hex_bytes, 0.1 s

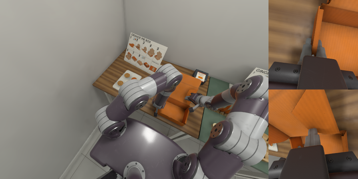R 404 697 364, -15 81 56, 78 45 -44, 0. L 208 799 371, 23 88 41, 87 0 -49, 13. Base. Camera 837, 0 84 54, 100 0 0

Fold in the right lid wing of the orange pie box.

7AB854768800800800FFF800800800800800800E95800800800
